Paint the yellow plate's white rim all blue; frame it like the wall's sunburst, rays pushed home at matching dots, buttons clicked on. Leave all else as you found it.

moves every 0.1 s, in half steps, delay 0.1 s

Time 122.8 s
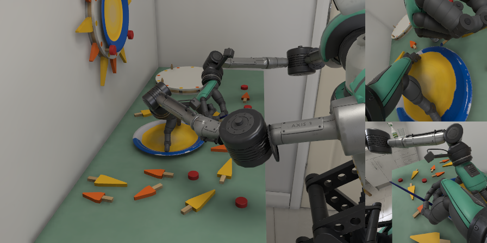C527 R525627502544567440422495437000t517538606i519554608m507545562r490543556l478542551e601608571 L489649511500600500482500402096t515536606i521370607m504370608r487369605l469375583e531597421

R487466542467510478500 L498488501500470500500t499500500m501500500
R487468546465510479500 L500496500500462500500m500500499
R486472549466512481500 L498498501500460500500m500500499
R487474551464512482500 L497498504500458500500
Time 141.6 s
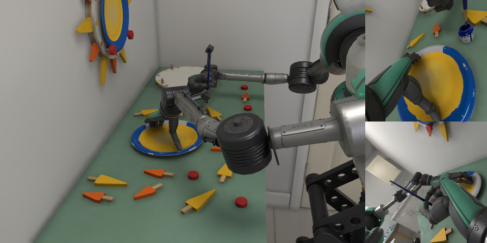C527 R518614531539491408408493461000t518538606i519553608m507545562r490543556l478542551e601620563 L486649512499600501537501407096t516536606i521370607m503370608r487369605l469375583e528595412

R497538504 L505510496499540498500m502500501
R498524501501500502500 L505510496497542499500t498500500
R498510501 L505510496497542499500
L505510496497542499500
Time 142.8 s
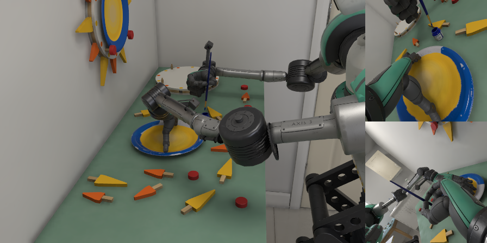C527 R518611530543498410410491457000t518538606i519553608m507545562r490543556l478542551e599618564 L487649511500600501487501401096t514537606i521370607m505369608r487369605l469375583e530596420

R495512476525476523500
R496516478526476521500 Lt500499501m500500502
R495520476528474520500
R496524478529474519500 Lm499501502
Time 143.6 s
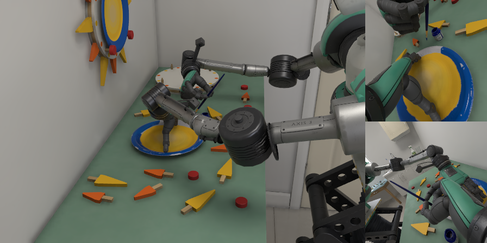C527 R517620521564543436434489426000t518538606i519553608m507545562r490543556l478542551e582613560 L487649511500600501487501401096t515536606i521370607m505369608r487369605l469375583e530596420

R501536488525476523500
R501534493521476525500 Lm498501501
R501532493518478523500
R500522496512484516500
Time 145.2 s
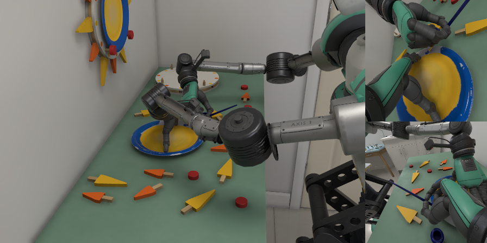C527 R519635516560571462451495413000t518538606i519553608m507545562r490543556l478542551e582610561 L487649511500600501487501401096t515536606i521370607m504369608r487369605l469375583e530596420

R514496433500542500500
R509496436497540499500
R507496461497526499500
R507498492498508501500
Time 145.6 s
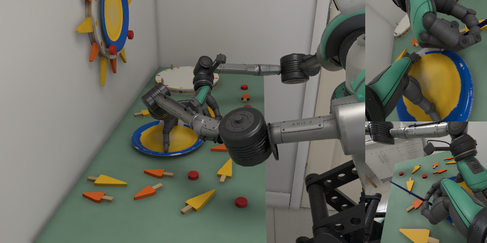C527 R522634503547571447429495430000t518538606i519553608m507545562r490543556l478542551e595613566 L487649511500600501487501401096t515536606i521370607m504370608r487369605l469375583e530596420

R500498531500486500500
R494500556499470498500
R486502567499460498500 L499510498
R482504567500458500500
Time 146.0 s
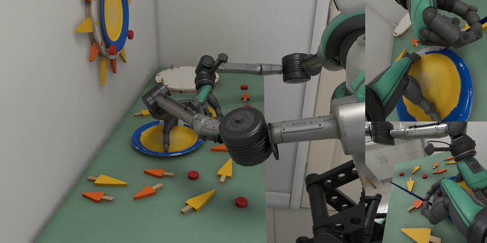C527 R523634507550571450433495426000t518538606i519553608m507545562r490543556l478542551e594613566 L487649511500600501487501401096t515536606i521370607m504370608r487369605l469375583e530596420

R475502563500458500500
R473500558500462500500
R485492543502476499500
R501486529502490499500
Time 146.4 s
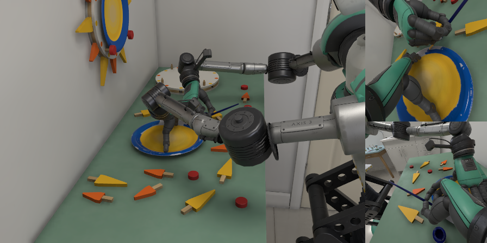C527 R519634520561570464455494411000t518538606i519553608m507545562r490543556l478542551e580610560 L487649511500600501487501401096t515536606i521370607m504370608r487369605l469375583e530596420

R511492522
R512504516
R515510495500510500500
R520506472500520500500
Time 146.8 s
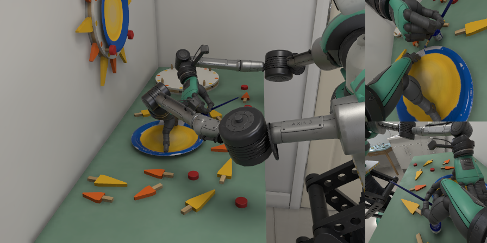C527 R520633525563571468459495409000t518538606i519553608m507545562r490543556l478542551e579608561 L487649511500600501487501401096t515536606i521370607m504370608r487369605l469375583e530596420

R524502457500526500500e561512530
R520500459500524500500
R503496488499508498500
R486492520499488498500
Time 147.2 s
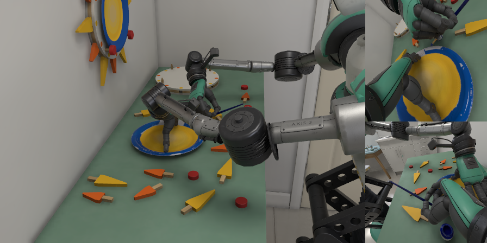C527 R524634518557571459446495416000t518538606i519553608m507545562r490543556l478542551e589610566 L487649511500600501487501401096t515536606i521370607m504370608r487369605l469375583e530596420

R473496540499476498500 Lm500501502
R475506535500476500500
R496508500500498500500
R519504462500522500500
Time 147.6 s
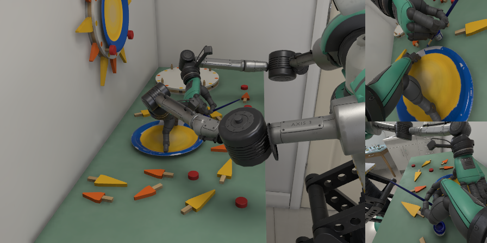C527 R520633523562570465456495410000t518538606i519553608m507545562r490543556l478542551e581608562 L487649511500600501487501401096t515536606i521370607m504369608r487369605l469375583e530596420

R530502439500536500500
R526500431500538500500
R516502428500540500500
R508500429498538501500
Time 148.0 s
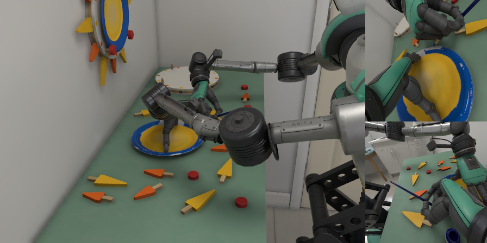C527 R525634513554571455440495420000t518538606i519553608m507545562r490543556l478542551e593611566 L487649511500600501487501401096t515536606i521370607m504370608r487369605l469375583e530596420

R500500455
R494500487497506499500 Lm499501501
R491500527499486498500
R489500554499470498500
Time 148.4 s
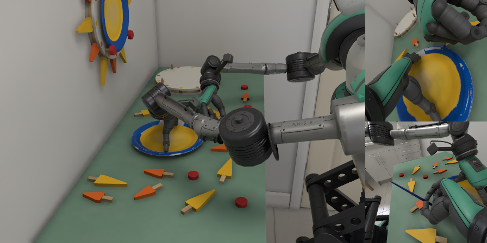C527 R525633503546571446427495431000t518538606i519553608m507545562r490543556l478542551e599613568 L487649511500600501487501401096t515536606i521370607m504369608r487369605l469375583e530596420

R485502570500462500500
R478502569500460500500
R472500565500462500500
R472500552499466498500
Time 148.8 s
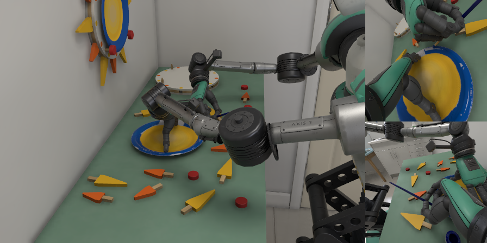C527 R523634516556571458444495417000t518538606i519553608m507545562r490543556l478542551e589611565 L487649511500600501487501401096t515536606i521370607m504370608r487369605l469375583e530596420

R489502510499490498500e476488492 Lm500501501
R509504464502518499500
R524502439502536499500
R523498433500540500500e573526522 Lm499501501
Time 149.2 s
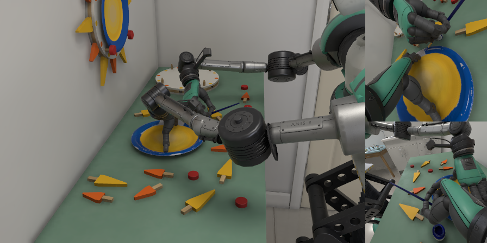C527 R520634519560571462451495413000t518538606i519553608m507545562r490543556l478542551e584610563 L487649511500600501487501401096t516536606i521370607m505370608r487369605l469375583e530596420

R518498431498540501500 Lt500499501
R509500433498538501500
R504500458500526500500
R502500481
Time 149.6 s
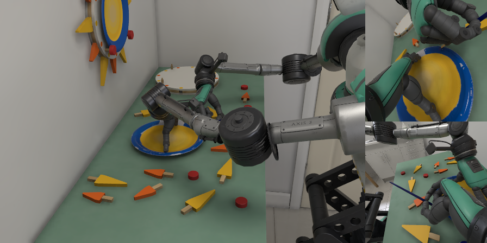C527 R524634505548571448430495429000t518538606i519553608m507545562r490543556l478542551e596613567 L487649511500600501487501401096t515536606i521370607m504370608r487369605l469375583e530596420

hold
hold
R498500501
hold
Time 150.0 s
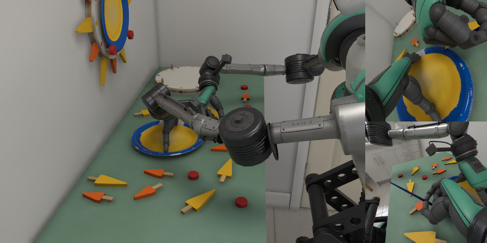C527 R524634502545571446427495432000t518538606i519553608m507545562r490543556l478542551e598614567 L487649511500600501487501401096t515536606i521370607m504370608r487369605l469375583e530596420

R498496501
R499480503497500499500
R497462508495502498500 L499508498
R495458518487506491500 L501498497
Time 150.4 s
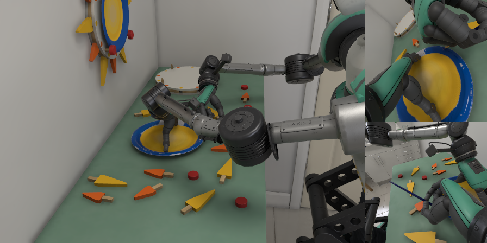C527 R524632502545570445427495432000t518538606i519553608m507545562r490543556l478542551e598613567 L487649511500600501487501401096t515536606i521370607m504370608r487369605l469375583e530596420

R491462527479508484500 L499488498497498499500
R489466537470510479500 L498486501499486498500
R489466541467512478500 L499488503500472500500e491492473
R488470544465514479500t501520489 L500494500500462500500t500501499m500499499e490494465
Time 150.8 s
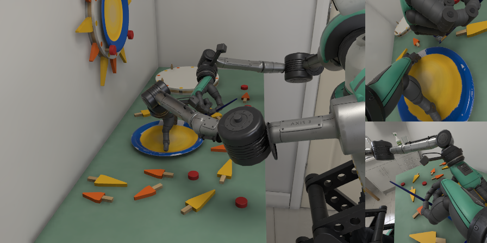C527 R522624507548558434423493437000t518538606i519553608m507545562r490543556l478542551e598613568 L487647511500600500490500400096t515536607i521370607m504370609r487369605l469375583e530595419

R489470546465512479500 L498496501500460500500
R490474547465512479500 L498500501500462500500
R492476551466512481500 L496500502500462500500
R492480551466512481500 L498498501500462500500
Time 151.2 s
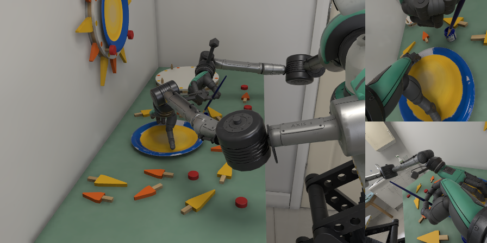C527 R520617515548534419416490446000t518538606i519553608m507545562r490543556l478542551e599614567 L486647511500600500517500401096t515536606i521370607m504370608r487369605l469375583e528594413

R493486550465512479500 L498498501500460500500
R493490550465512479500 L498498501500460500500
R494494547469512482500 L498502501500464500500e496490497
R496496538475508485500 L500514500500476500500
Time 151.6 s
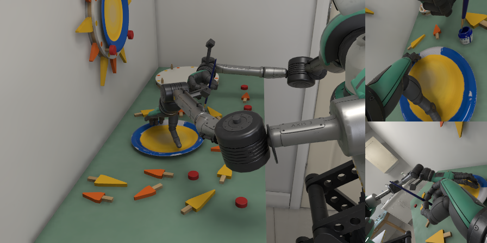C527 R518612526543507410411491456000t518538606i519553608m507545562r490543556l478542551e601617566 L486647512500600500543500410096t515536606i521370607m504369608r487369605l469375583e527593411

R500498527482506491500 L500524500500492500500
L500520500500514500500
R500500504496500497500 L500510500500528500500
L502508499499524498500
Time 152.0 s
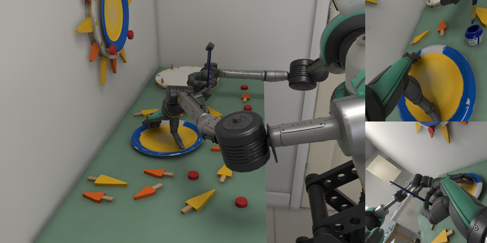C527 R518611531539492408408492462000t518538606i519553608m507545562r490543556l478542551e602618565 L485649512499600500549501413096t516537606i521370607m503369607r487369605l469375583e527593411

R498500501 Lm502501501
L502508499499504498500t499499501
Lt498499501m503500502
hold
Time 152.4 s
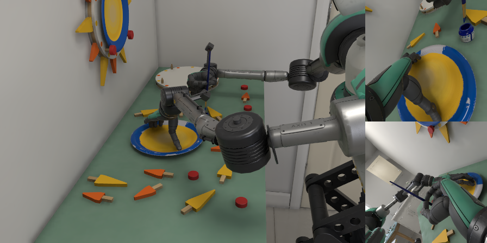C527 R518611532540491409408492461000t518538606i519553608m507545562r490543556l478542551e602618565 L485649512499600501540501408096t516537606i521370607m503369607r487369605l469375583e527594411

R500506500 L501508497499510498500
R500516500501500497500 L504510498499524498500
R498528501 L505510497497536499500m502501501
R496536502 L505510497497542499500m502501501
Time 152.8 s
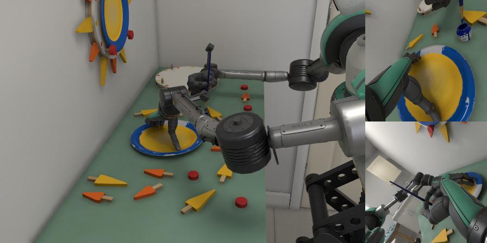C527 R518612531539491409408493461000t518538606i519553608m507545562r490543556l478542551e602618565 L486649512500600501534501406096t515537606i521370607m504369608r487369605l469375583e528594412

R496538502 L505510496499542498500
R497538504 L505510496499542498500
R499528503 L505510497499542498500
R501516502 L505510497497542499500
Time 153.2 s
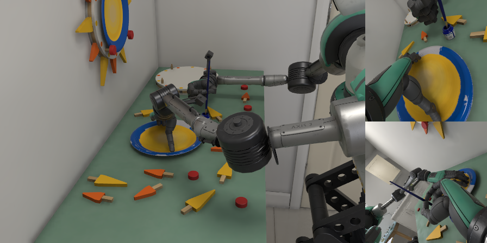C527 R517620532539491408408493461000t518538606i519553608m507545562r490543556l478542551e600620563 L486649511500600501508501400096t515536606i521370607m504369608r487369605l469375583e529596415

L505510497497534499500
R498500501 Lt498500501m502501501
R499486498 L503510496499508498500t498500500
R500462496 Lm502502501
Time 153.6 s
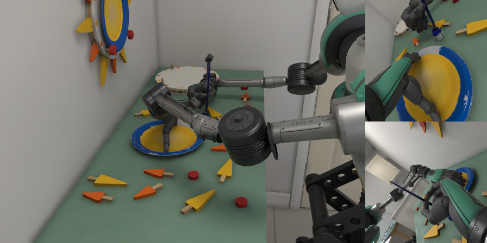C527 R517622532539491409408493461000t518538606i519553608m507545562r490543556l478542551e600621562 L487649511500600500488500401096t515536606i521370607m504369608r487369605l469375583e530595420

R499446494
R498446492504498503500
R496462487511492508500
R495482480519484515500
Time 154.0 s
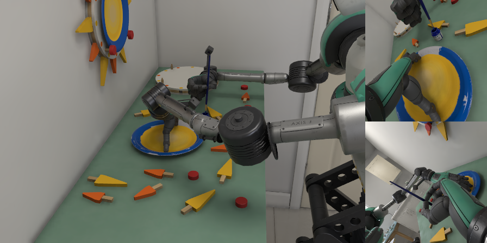C527 R518613531540492409408493461000t518538606i519553608m507545562r490543556l478542551e601619564 L487649511500600500487500401096t514536606i521370607m505370608r487369605l469375583e530595420

R492500475523478520500
R494508474524476522500 Lt500499500m500500501
R494514474527476523500
R497520475528476520500 Lm499500501
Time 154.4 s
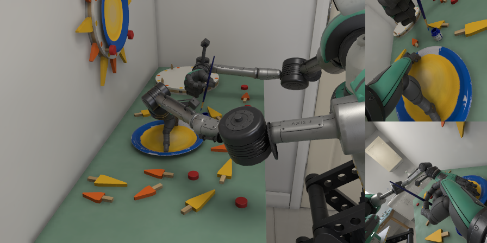C527 R517612527551510415415489448000t518538606i519553608m507545562r490543556l478542551e593616563 L487649511500600500487500401096t514536606i521370607m505370608r487369605l469375583e530595420

R497522475529476519500
R498526477529476519500 Lt500500501
R498530479528476522500 Lm499500501
R499532480527476523500
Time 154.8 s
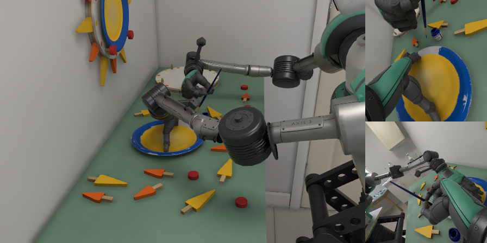C527 R517618522561534429427490432000t518538606i519553608m507545562r490543556l478542551e586613561 L487649511500600500487501401096t514536606i521370607m505370608r487369605l469375583e530596420

R500534482527476523500 Lt501500501m499500501
R501534484525476523500 Lm498500501
R503534488522476523500
R502532490520478523500
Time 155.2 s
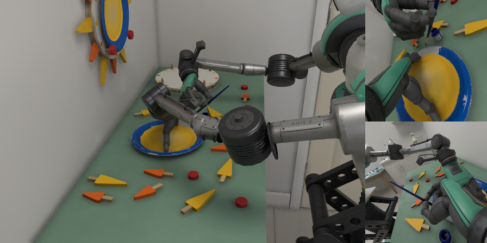C527 R517625519565555447441493420000t518538606i519553608m507545562r490543556l478542551e581612559 L487649511500600500486500401096t515536606i521370607m505370608r487369605l469375583e530595420

R499528494516482519500 Lt501500500m498499500
R498520496512488514500
R499510498506492508500
R500504500
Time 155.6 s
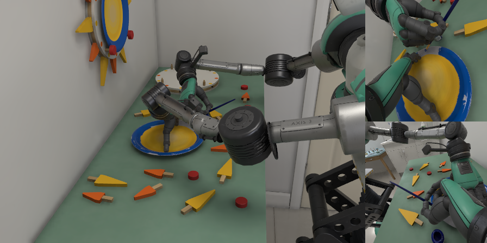C527 R517631518562569463453495412000t518538606i519553608m507545562r490543556l478542551e579611558 L487649511500600500486500401096t515536606i521370607m504370608r487369605l469375583e530595420

hold
Lt501500500
hold
R498502501
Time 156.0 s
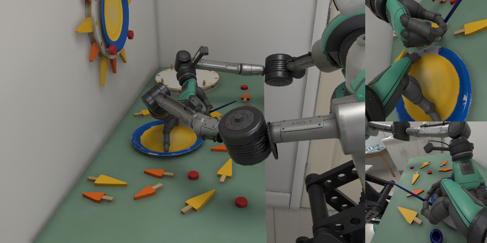C527 R518632518562570465454496411000t518538606i519553608m507545562r490543556l478542551e579611558 L487649511500600500486500401096t515536606i521370607m504370608r487369605l469375583e530595420

R498506505499498498500
R498510510499496498500 Lm498498500
R499514507499496498500
R500514500499500498500e501498502
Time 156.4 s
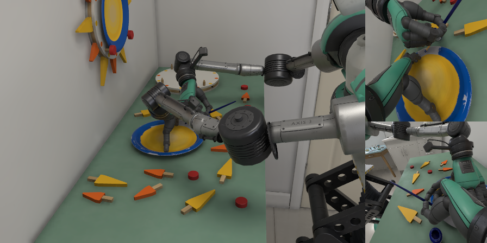C527 R517633519563570465455496411000t518538606i519553608m507545562r490543556l478542551e578611558 L487649511500600500486500401096t515536606i521370607m504370608r487369605l469375583e530595420

R506510481500514500500
R516504463500528500500
R519502448500534500500
R517500443500536500500
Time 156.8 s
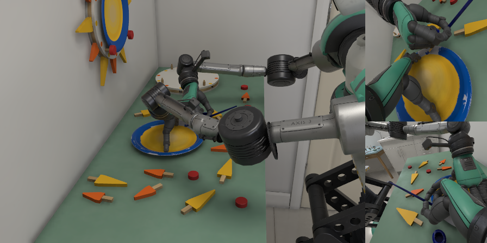C527 R519635516560569460448496415000t518538606i519553608m507545562r490543556l478542551e583613560 L487649511500600500486500401096t515536606i521370607m504370608r487369605l469375583e530595420

R509500440500536500500
R504500445498534501500
R503498465498524501500
R507496492498508501500
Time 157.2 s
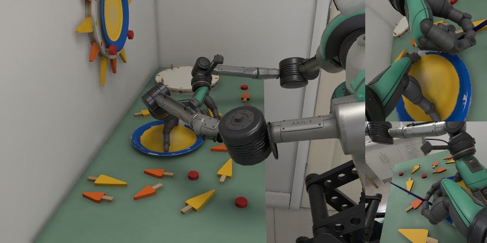C527 R521635503549570447429496429000t518538606i519553608m507545562r490543556l478542551e594616564 L487649511500600500486500401096t515536606i521370607m504370608r487369605l469375583e530595420

R504496527499488498500
R500498549499472498500 Lt501500499
R490500561499466498500
R485502561500464500500 Lm499497500
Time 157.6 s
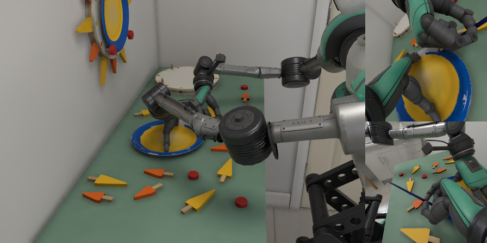C527 R522634507551569449432496426000t518538606i519553608m507545562r490543556l478542551e593615564 L487649511500600500486500401096t515536606i521370607m504370608r487369605l469375583e530595420

R480502559500462500500 Lt501501500
R480500554500464500500
R489492541502478499500 Lm498498499
R502486528502492499500
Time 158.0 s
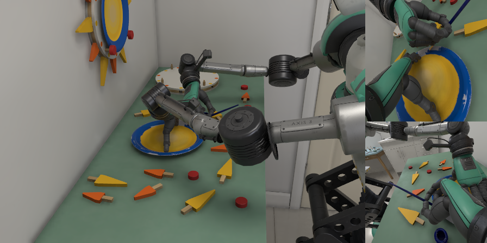C527 R519634519562569463453495412000t518538606i519553608m507545562r490543556l478542551e581612559 L487649511500600501486501401096t515536606i521370607m504370609r487369605l469375583e530595420

R511492522 Lt501501499
R514504515500502500500
R521508488500514500500
R526506458500526500500 Lt501501500m500499500
